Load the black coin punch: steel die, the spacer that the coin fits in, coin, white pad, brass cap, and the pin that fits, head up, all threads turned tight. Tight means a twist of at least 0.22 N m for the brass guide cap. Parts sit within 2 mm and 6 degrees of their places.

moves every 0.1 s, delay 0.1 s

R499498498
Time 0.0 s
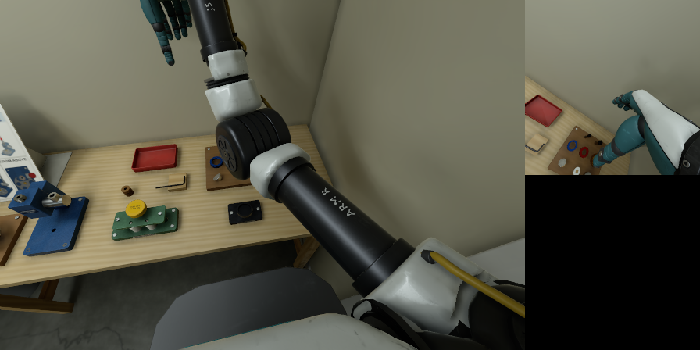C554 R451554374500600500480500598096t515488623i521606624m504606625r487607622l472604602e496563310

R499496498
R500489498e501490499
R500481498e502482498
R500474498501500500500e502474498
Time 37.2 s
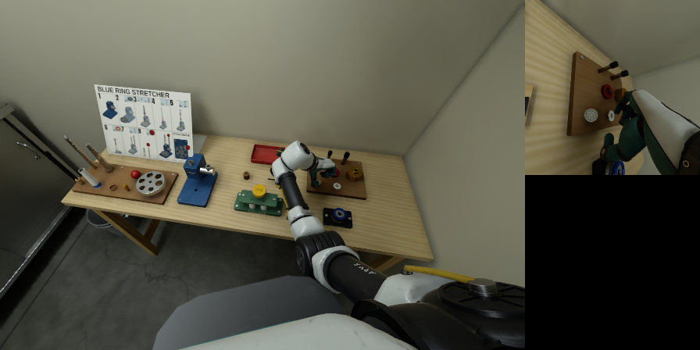C552 R556669375534589470570497572025t516519606i517574608m506543575r490540566l479539560e529617294

R494511512492497493500
R497512507494498495500
R499510503496498497500
hold
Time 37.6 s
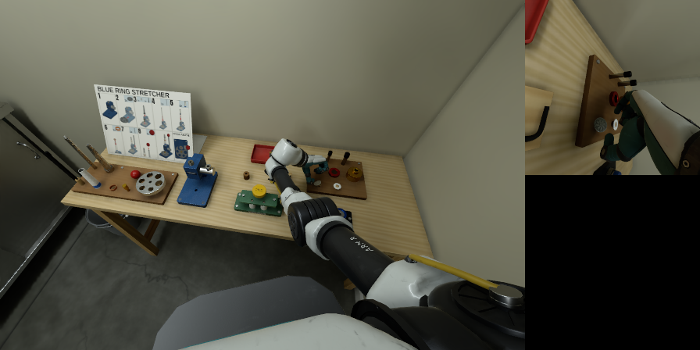C552 R554674380544581462566499575025t516519607i517574608m506543575r490540566l479539560e526605305

R500500498
hold
hold
hold
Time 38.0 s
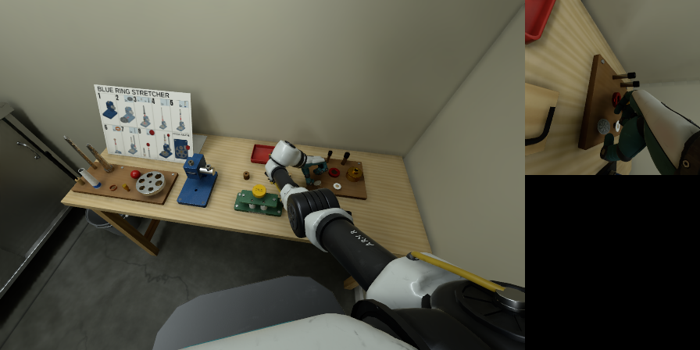C552 R554675380544581462566499575025t516519607i517574608m506543575r490540566l479539560e526605306

hold
R499498497
hold
hold
hold
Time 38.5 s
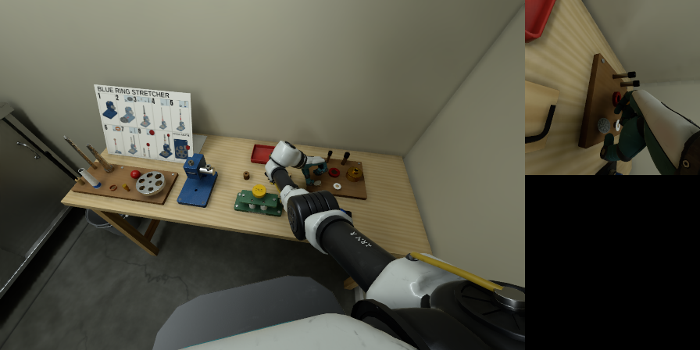C552 R554675379544581462566500575025t516519607i517574608m506543575r490540566l479539560e526606305

R502503497
R505509495
R505511494
R503508495
R501503497
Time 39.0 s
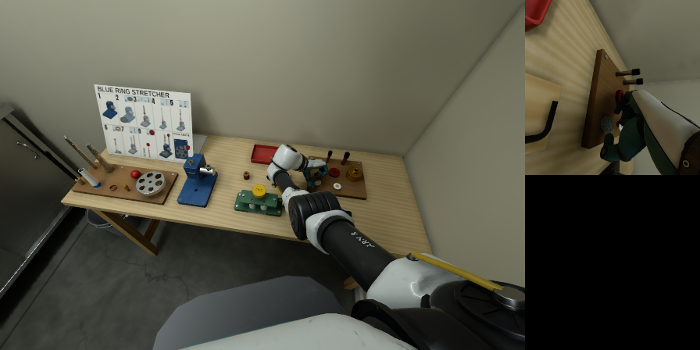C552 R556679378544581462566500575025t516519607i517574608m506543575r490540566l479539560e527606305

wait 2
R499498499
hold
Rt500505500i500495500
hold
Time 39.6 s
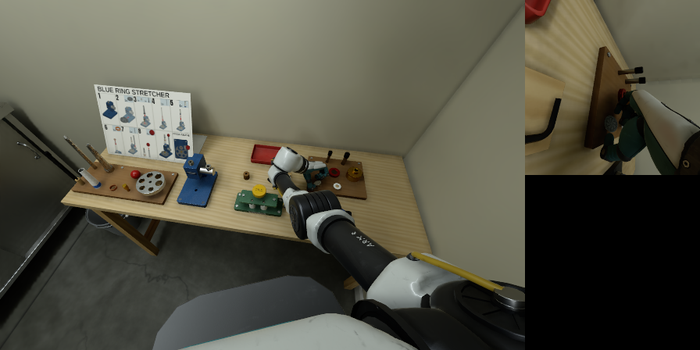C552 R557680378544581462566500575025t516519607i517574608m506543575r490540566l479539560e527606305

Rt501504500i501495500
Ri501495500
Rt501502500i501495500
Rt500502500i500495500
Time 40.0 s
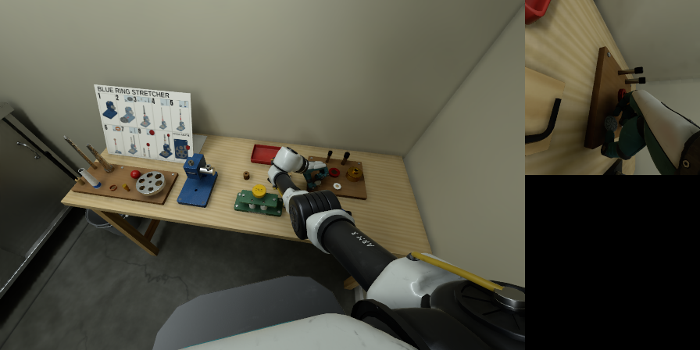C552 R556680378544581462566500575016t517524607i518567608m506543575r490540566l479539560e527606305

Rt500503500i500495500
Rt500500499i500499499
Rt500503498i501497498m500500497r500500498l500500498
Rr500500497
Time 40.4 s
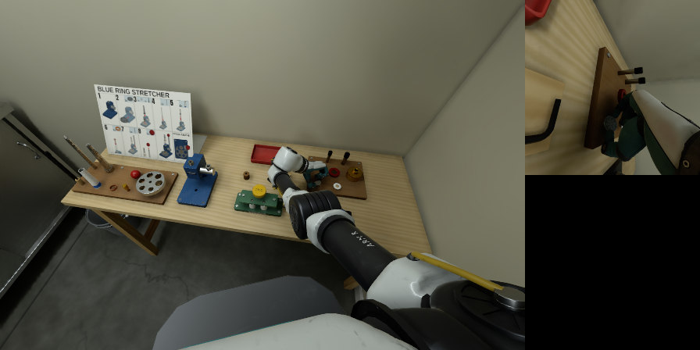C552 R556680378544581462566500575014t517525607i518565608m506543574r490540566l479539559e527606305

R499496499t500504499i501495499m500500497r500500497l501500497
R498491500500500501500m500500497r500500497
R499488498501499502500i501494498m500500497r500500497l501501498
R501487492502498503500m500500497r500500497l500500498
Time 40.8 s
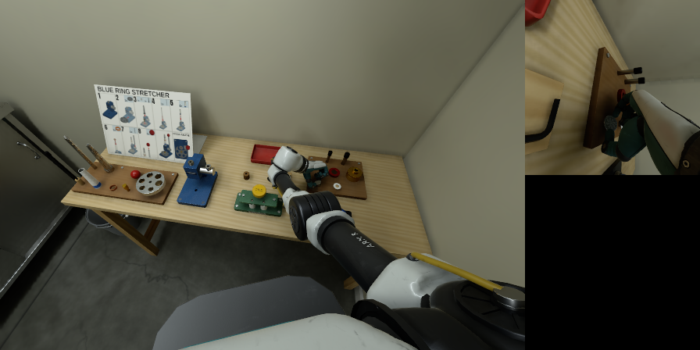C552 R556678378543582462566500575014t517526607i518566609m506543570r490540562l479540556e528609302

R503488487502497503500
R504487486502497504500m500500497r500501498l500500498
R505488483503495506500
R507490480505494508500
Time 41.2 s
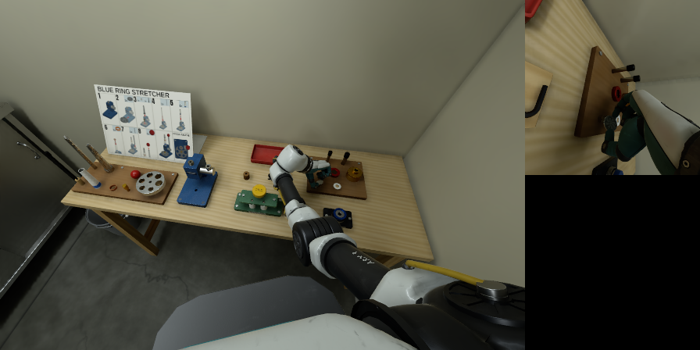C552 R557674374540585467562502578014t517526607i518566609m506544566r490540559l479540554e531620289

R509490476506493509500m500501498r500501499l500501499
R510490474506492511500
R511492473506491512500
R511493474507490512500r499501499
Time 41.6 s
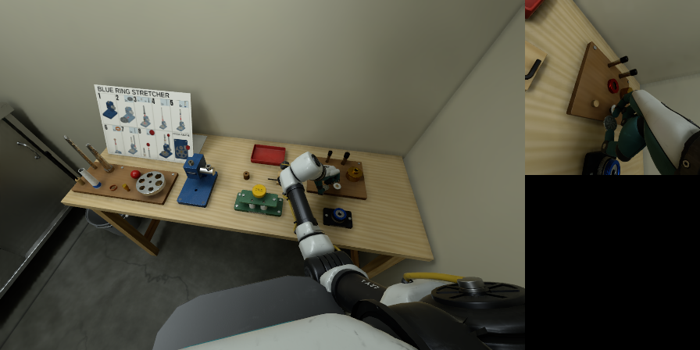C552 R561671364530593478552504585014t517526607i518566609m506544564r490541558l478541553e540629271

R511494474507490512500
R512496472507490513500
R512498471507490513500
R512501470507491512500
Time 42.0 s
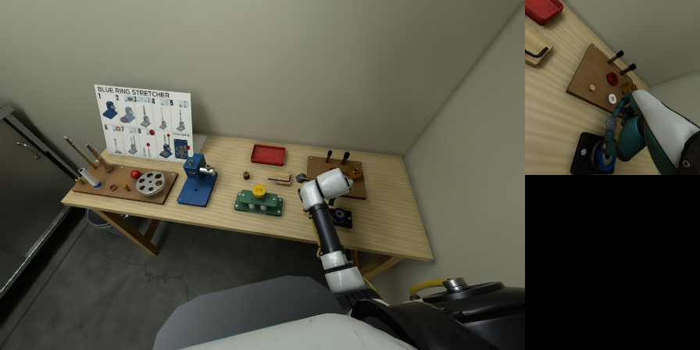C552 R566670353514599492538503593014t517526607i518566609m506544564r490542558l478541553e558632252

R511505472505492510500
R508509479503495508500
R504510488502497505500
R501506495
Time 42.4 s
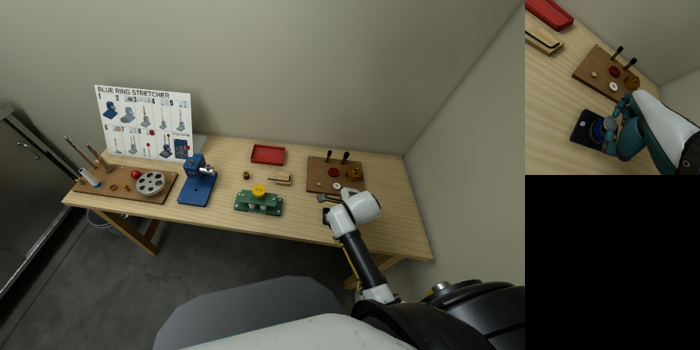C552 R569673343501600499528501596014t517526607i518566609m506544564r490542558l478541553e572628240

hold
R500499501500500500500
hold
hold
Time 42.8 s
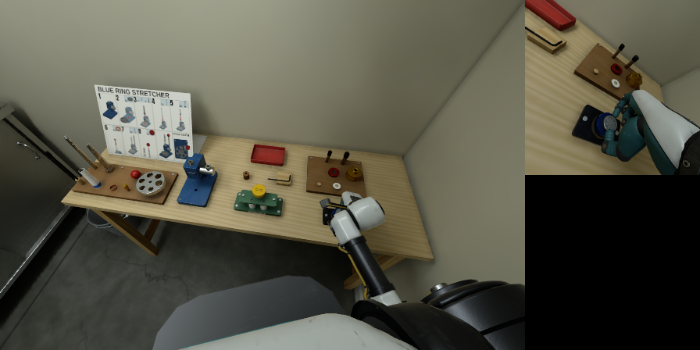C552 R570674342500600500527500596014t517526607i518566609m506544564r490542558l478541553e574627239

hold
hold
R498499501
R498499502
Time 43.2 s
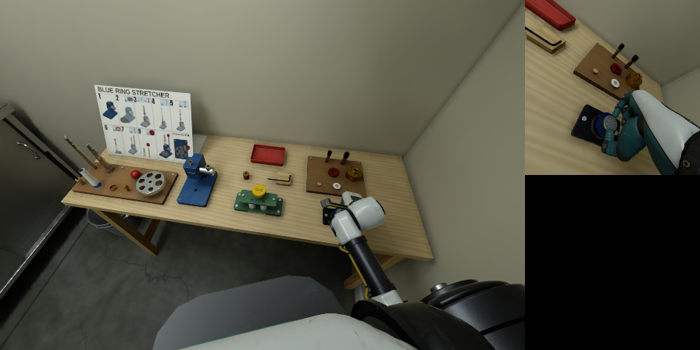C552 R570674342500600500527500596014t517526607i518566609m506544564r490542558l478541553e573627239

hold
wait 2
R499499500
R499501500
R499503499
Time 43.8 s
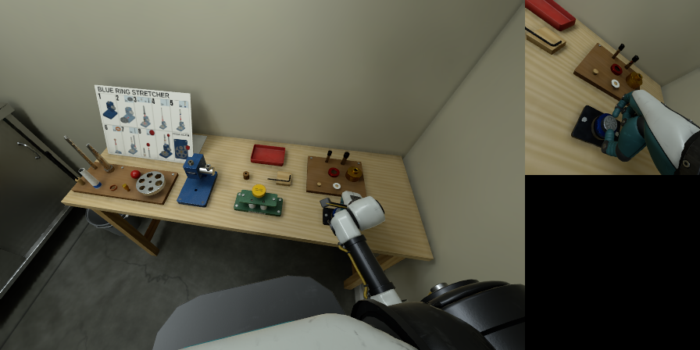C552 R570675343500600500527500596014t517526607i518566609m506544564r490542558l478541553e573627239

R499504500
hold
R498500500
hold
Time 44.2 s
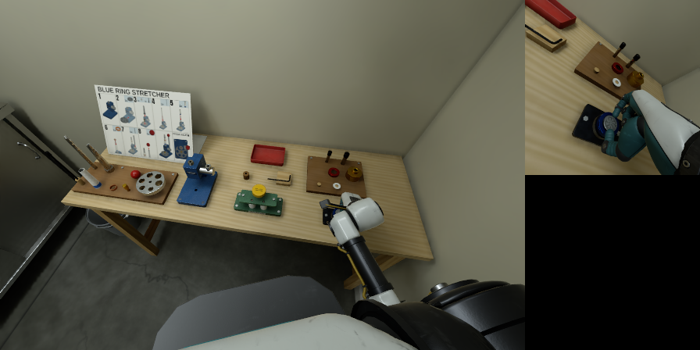C552 R570676342500600500527500596014t517526607i518566609m506544564r490542558l478541553e572628239

hold
hold
Rt500501499i500497498
Rt500499500i500501500
Rt500497500i500503500
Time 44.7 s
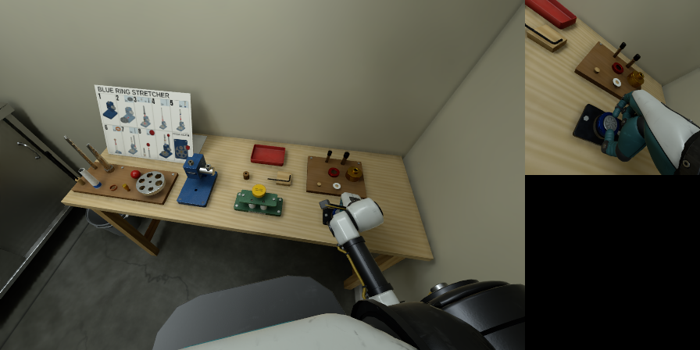C552 R570676342500600500527500596014t518526607i518566608m506544564r490542558l478541553e572628239

Rt499495500i500505500
Rt499494500i499510500m500499503r500500502l500500502
Ri498509499m500500506r501498503l500499504
Ri498507499m500500506r501497504
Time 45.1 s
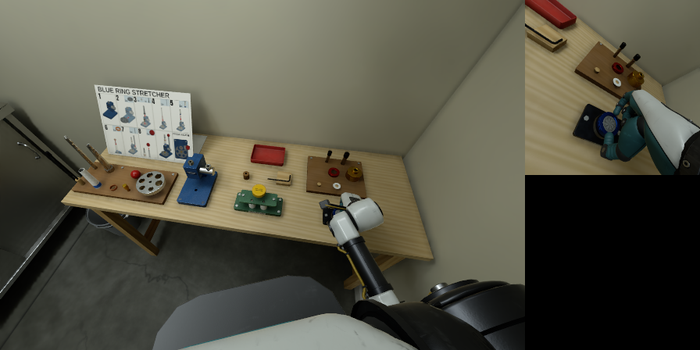C552 R570676342500600500527500596025t517519607i517575608m506544567r490541560l478541555e572628239

Rt500500499i499501499m500500506r500498504
Ri500498500r500500502l500500502
Rm500500503r500500502
R500493503r500500502
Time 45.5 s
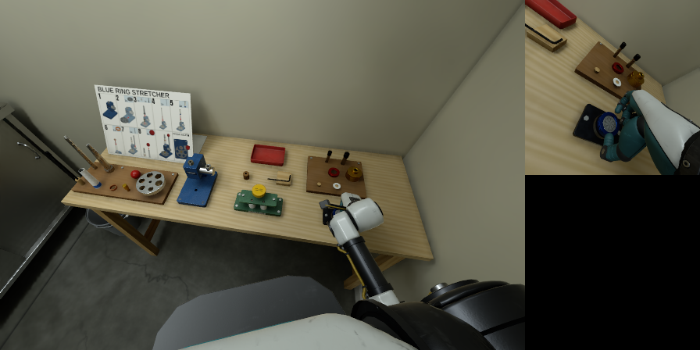C552 R570676342500600500527500596025t517519606i516575607m506544573r490540563l478540558e572628239

R500486507500501500500i500499500m500500501l501500501
R502482519500504500500r500501502l501499502
R504484533500506500500l500499501
R506489543500508500500l500499501
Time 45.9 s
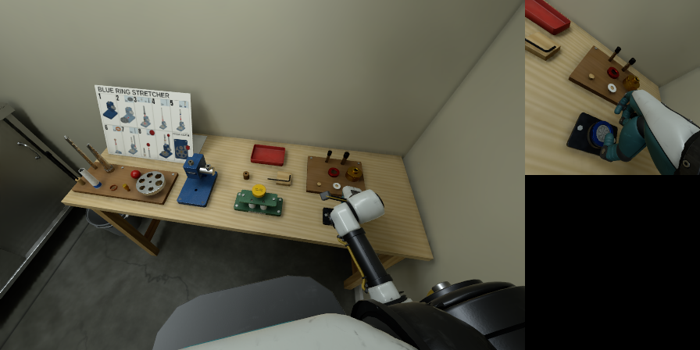C552 R571670351500600500532500595025t517519606i516574607m506544574r490540566l479539559e572628248

R506495547500510499500
R506501547500510499500
R505507542501509499500
R504511531501506499500
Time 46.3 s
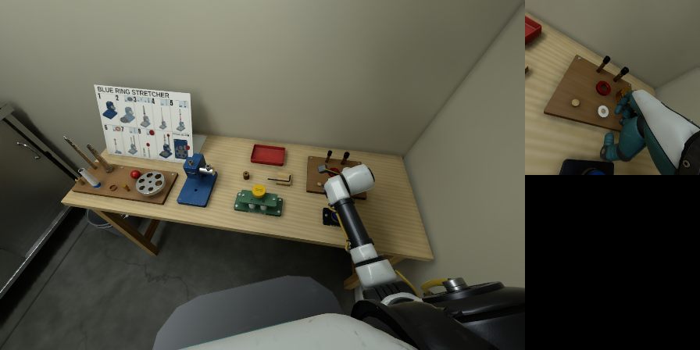C552 R574671369500600500545500589025t517519606i516574607m506544574r490540566l478539560e563628267

R502512517501503500500
R501509507501502500500
hold
hold
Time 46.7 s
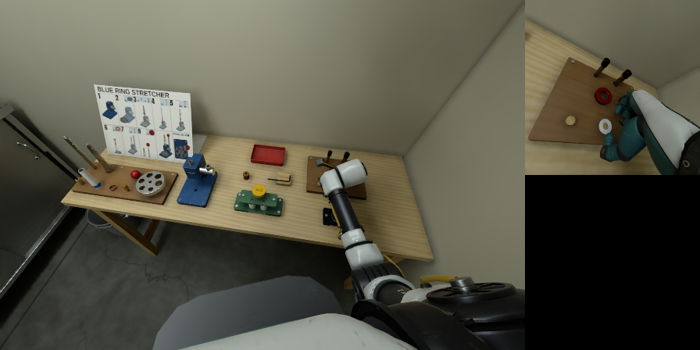C552 R575675375500600500548500588025t517519606i516574607m506544574r490540566l478539560e560627272

hold
hold
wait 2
R499498498
hold
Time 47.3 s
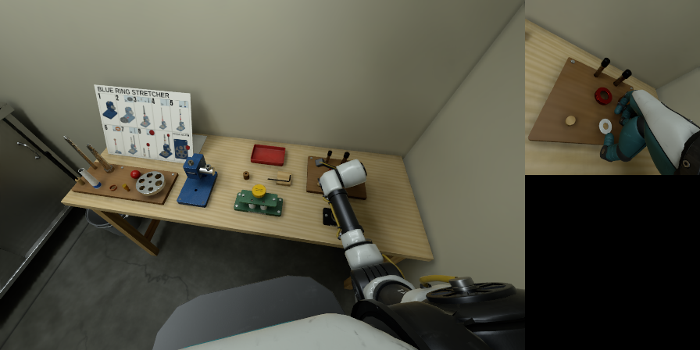C552 R575675374500600501548500588025t517519606i516574607m506544574r490540566l478539560e561627272

hold
hold
R499505500
R499511501
R499511500
